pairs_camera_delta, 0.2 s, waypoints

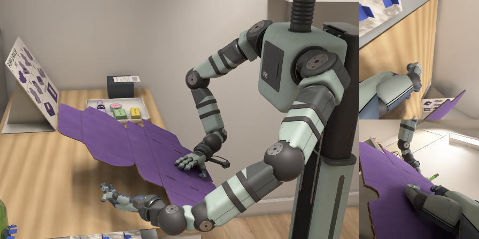R 22 201 1529, -46 85 -26, -24 -40 -89, 51, tips 55 61 70, 22 120 81, 4 129 86, -15 123 80. L -164 150 1186, -45 -80 40, 65 -60 -47, 0, tips 45 -75 61, 19 -84 106, 11 -83 108, -11 -84 102. Base. Camera 1530, 3 -92 -39

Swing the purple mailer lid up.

R: position x=-1 y=+1 z=+2 rotation rx=+0.7 ry=+0.5 rz=-0.8 grip=-1 thumb thumb_x=+0 thumb_y=+0 thumb_z=+0 index index_x=+0 index_y=+0 index_z=+0 middle middle_x=+0 middle_y=+0 middle_z=+0 ring ring_x=-1 ring_y=-4 ring_z=+6 | L: position x=+0 y=+0 z=+1 rotation rx=+0.0 ry=+0.0 rz=-0.1 grip=+1 thumb thumb_x=+1 thumb_y=+0 thumb_z=-1 index index_x=-1 index_y=-3 index_z=-1 middle middle_x=+1 middle_y=+0 middle_z=-1 ring ring_x=+0 ring_y=+0 ring_z=+0 | base forward=+0 left=+0 turn_left=+0.0
